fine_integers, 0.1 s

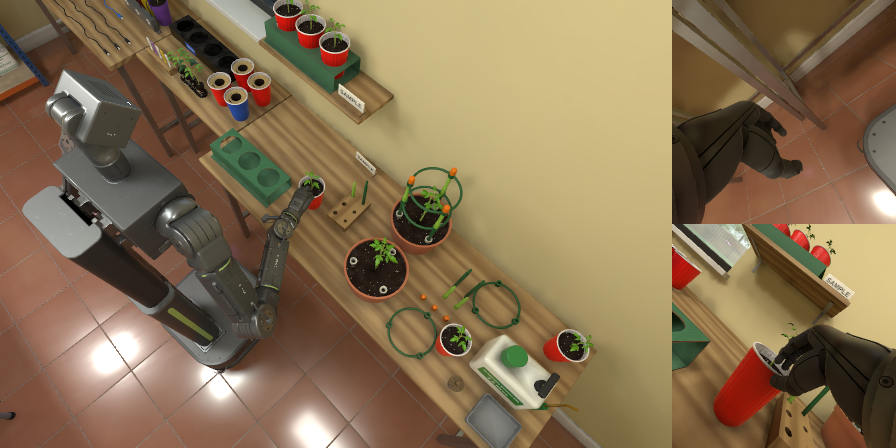R 455 -183 885, 62 16 -77, 74 19 64, 15, tips 12 26 104, 20 53 105, 5 53 105, -8 34 55, -18 33 50. L 188 289 555, -14 0 -99, -99 1 14, 25, tips 12 -13 105, 12 -66 105, 5 -37 63, -8 -34 56, -18 -33 50. Base. Camera -28 -692 2091, 35 27 -90, 64 -76 3
45538,-18323,88483,16015,20618,7500,1475,1248,2567,10445,1954,5314,10516,519,5290,10545,-836,3368,5536,-1809,3268,4998,18782,28857,55513,21415,-21548,-1498,2541,1245,-1327,10452,1246,-6560,10518,543,-3697,6268,-811,-3400,5580,-1781,-3270,4987,0,0,0

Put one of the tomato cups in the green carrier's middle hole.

45864,-18271,87122,16022,20623,7501,1460,1247,2589,10408,1953,5331,10521,570,5277,10550,-841,3369,5543,-1836,3263,5011,18750,28847,55525,21413,-21547,-1481,2542,1241,-1326,10454,1219,-6610,10590,541,-3698,6278,-813,-3403,5594,-1746,-3270,4942,4,9,0
